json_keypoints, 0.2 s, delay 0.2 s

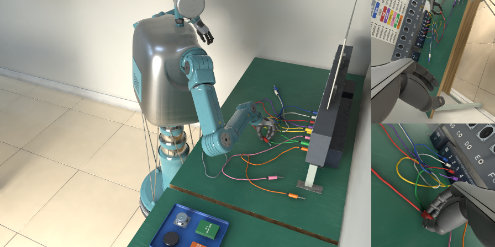R 382 -287 21, 4 -6 -100, 100 -1 4, 14, tips 15 30 124, 21 59 126, 4 59 126. L 369 440 203, 31 14 -94, -40 92 0, 24, tips 15 -27 124, 21 -66 125, 4 -66 125. Base. Camera -343 -1375 1114, 23 75 -62, 95 -32 -4
{"right": {"points": [376.3, -279.5, 141.0, 364.5, -286.6, 20.6, 398.6, -286.8, 22.1], "thumb": [15.3, 29.7, 124.3], "index": [21.0, 58.6, 125.7], "middle": [4.2, 59.1, 125.6]}, "left": {"points": [331.8, 423.8, 315.7, 360.7, 460.3, 203.0, 378.1, 419.8, 203.0], "thumb": [15.0, -27.1, 124.4], "index": [21.1, -66.2, 125.4], "middle": [4.4, -66.1, 125.3]}, "base": [0.0, 0.0, 0.000]}

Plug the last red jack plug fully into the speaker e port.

{"right": {"points": [374.8, -279.0, 142.3, 367.0, -286.2, 22.0, 392.9, -286.3, 23.2], "thumb": [15.4, 37.0, 124.3], "index": [21.0, 57.9, 124.8], "middle": [4.1, 57.8, 125.6]}, "left": {"points": [331.8, 423.7, 315.7, 360.6, 460.4, 203.0, 378.2, 419.7, 202.9], "thumb": [14.8, -26.8, 124.4], "middle": [4.4, -66.2, 125.3]}}
